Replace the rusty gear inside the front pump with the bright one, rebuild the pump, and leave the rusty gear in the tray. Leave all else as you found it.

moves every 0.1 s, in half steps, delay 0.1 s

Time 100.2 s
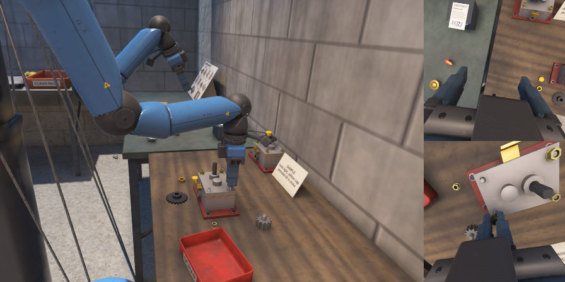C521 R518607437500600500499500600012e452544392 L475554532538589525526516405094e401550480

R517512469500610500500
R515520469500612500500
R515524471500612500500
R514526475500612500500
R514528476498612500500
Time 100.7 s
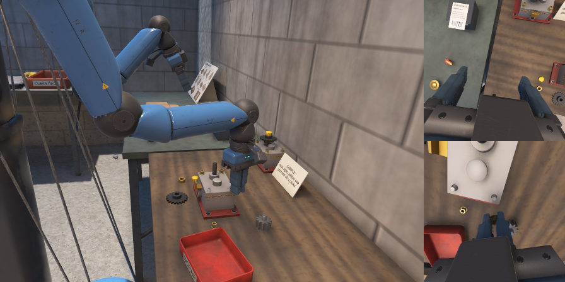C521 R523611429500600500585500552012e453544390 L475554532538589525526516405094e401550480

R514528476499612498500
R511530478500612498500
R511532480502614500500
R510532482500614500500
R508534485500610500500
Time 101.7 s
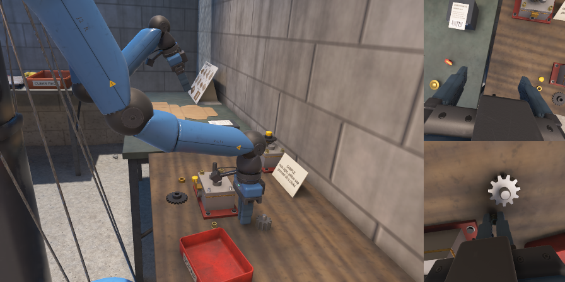C521 R527629420500600500523500403012e459542390 L475554532538589525526516405094e401550480

hold
hold
hold
hold
R498478500500512500500
R497456505500530500500
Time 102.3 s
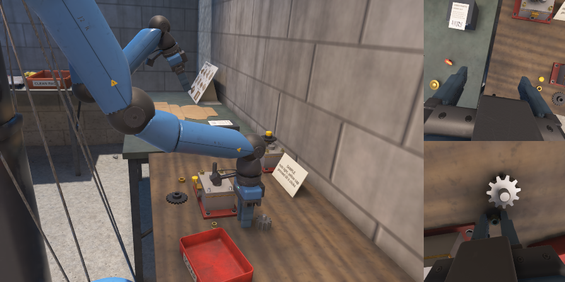C521 R527630420500600500523500403024e459542390 L475554532538589525526516405094e401550480

R490436524500558500500
R484422543500582500500
R478420561500592500500
R473428574500596500500
R471436582502596500500
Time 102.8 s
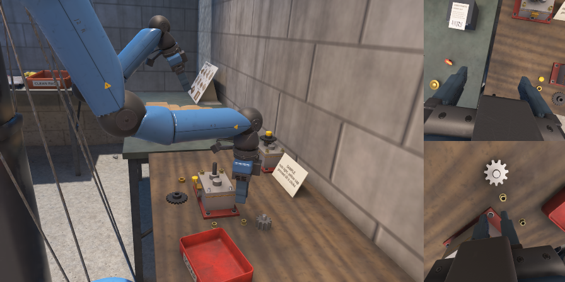C521 R524612428501600500465500407024e454543391 L475554532538589525526516405094e401550480

R470442585502596500500
R469450589500596502500
R466462593500596502500
R467484589502596500500
R472508578502592500500
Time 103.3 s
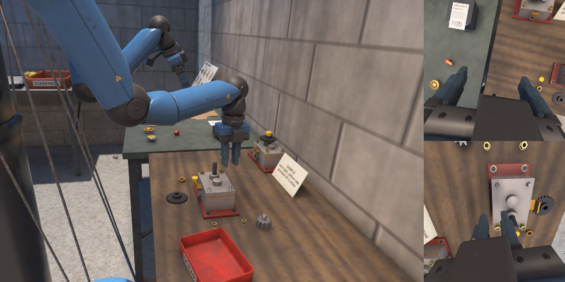C521 R516598452500600499404500471024e455541401 L475554532538589525526516405094e401550480

R483534547500574500500
R494550519500552500500
R497554503502528500500
R500546500
R500532498
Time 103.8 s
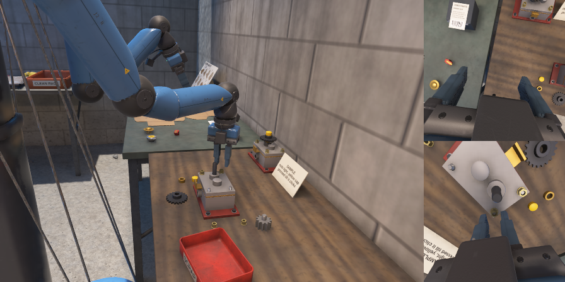C521 R511607464500600499404500529024e456538407 L475554532538589525526516405094e401550480

R500520500500498498476
R500510500
R500502500500500500500
hold
hold
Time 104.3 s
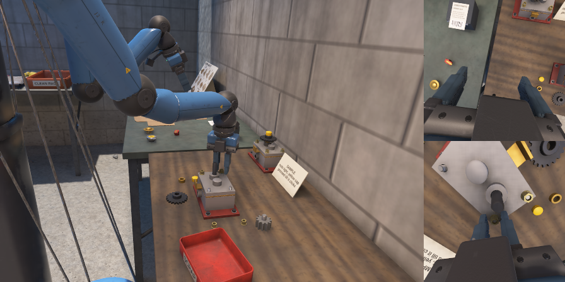C521 R512612464500600500404500529023e457537408 L475554532538589525526516405094e401550480

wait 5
R499500498
hold
hold
R499500498500452500500
R499500498500404500500
R499498498500386500500
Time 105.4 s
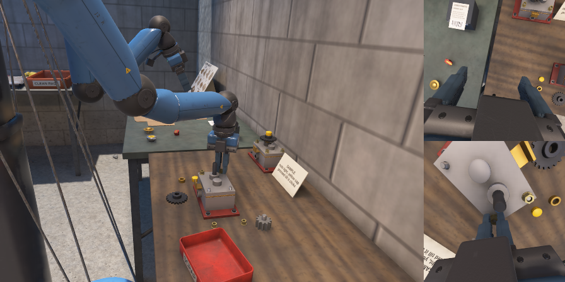C521 R512612464500600500401500515012e457537408 L475554532538589525526516405094e401550480

R499498498500384500500
R499498498500384500500
R499498498500384500500
R499500498500384500500
R499500498500384500500
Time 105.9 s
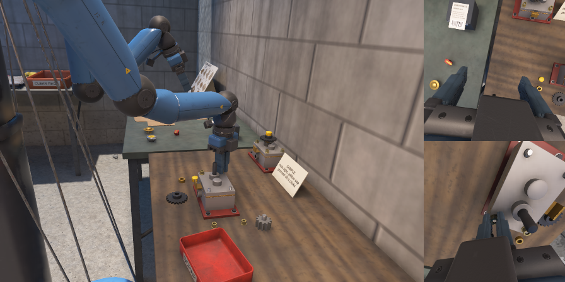C521 R512612464500600500440500420012e457538407 L475554532538589525526516405094e401550480

R499500498500384500500
R499500498500384500500
R499500498500384500500
R499500498500384500500
R499500498500384500500
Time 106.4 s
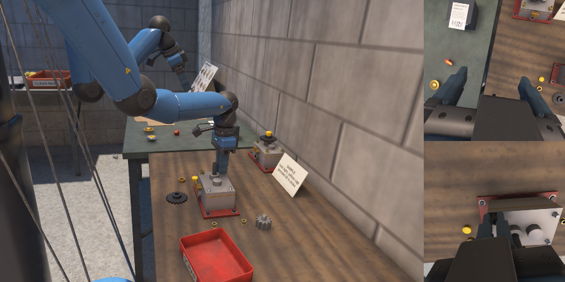C521 R512612464500600500543500410012e457537407 L475554532538589525526516405094e401550480

R499500498500384500500
R499500498500384500500
R499498498500384500500
R499498498500384500500
R499498498500384500500
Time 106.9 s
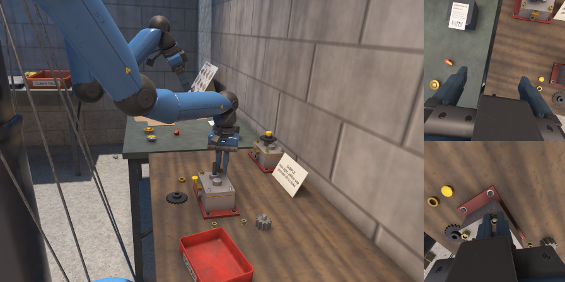C521 R512612464500600500600500496012e457537408 L475554532538589525526516405094e401550480

R499498498500384498500
R499498498500384498500
R499498498500384500500
R499498498500384500500
R499500498500384500500
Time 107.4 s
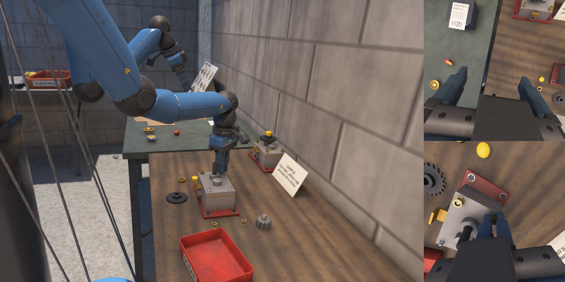C521 R512612464500600500549500587012e457538407 L475554532538589525526516405094e401550480

R499500498498390500510
R499500498498432500509
R499500498500476500500
hold
hold
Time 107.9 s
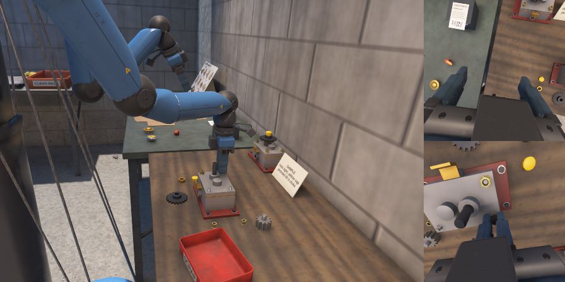C521 R512612464500600500478500598012e457537407 L475554532538589525526516405094e401550480

hold
hold
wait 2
R500498500
R500498502
hold
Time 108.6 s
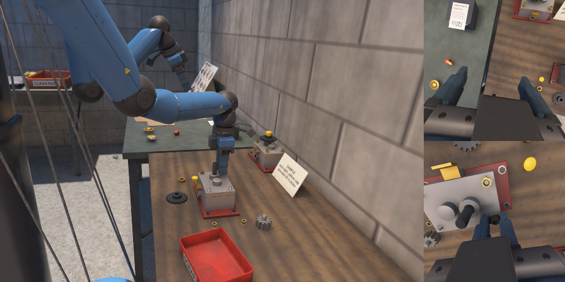C521 R511612464500600500478500598021e457538407 L475554532538589525526516405094e401550480

hold
hold
R500500500500548500500
R500500498500596500500
R500500498500612500500
R500500500500614500500
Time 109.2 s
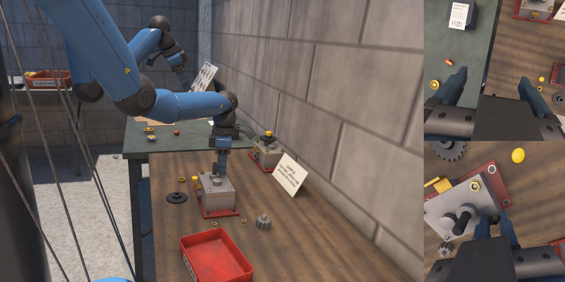C521 R512612464500600500513500599021e457537407 L475554532538589525526516405094e401550480

R500500500500616500500
R500498500500616500500
R500500500500614500500
R500500500500614500500
R500498500500614500500
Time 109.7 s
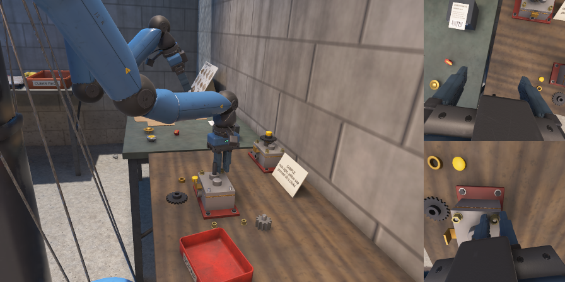C521 R512612464500600500594500534021e457537408 L475554532538589525526516405094e401550480

R500498500500614500500
R500500500500616500500
R500500500500616500500
R500500500500614500500
R500500500500614500500
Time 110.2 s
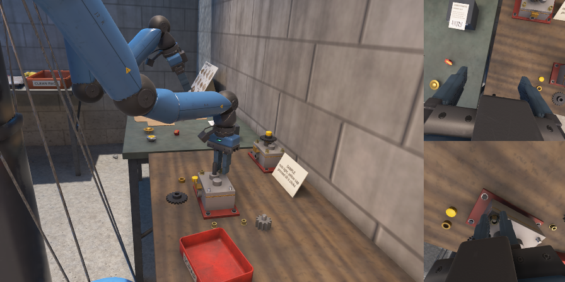C521 R512612464500600500574500432021e457537408 L475554532538589525526516405094e401550480

R500500500500614500500
R498500500500616500500
R498498500500616500500
R500498500500614500500
R500500500500614500500
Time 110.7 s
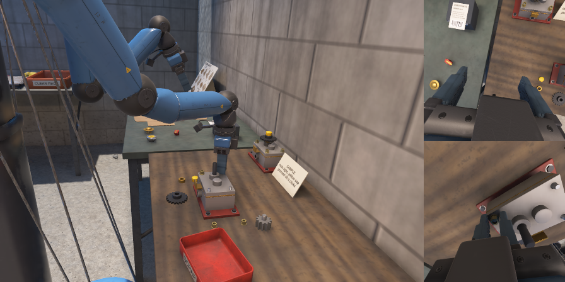C521 R512612464500600500474499403021e457537408 L475554532538589525526516405094e401550480

R500500498500616498500
R500500498500616498500
R500500500500614500500
R500500500500614500500
R500498500500608500479
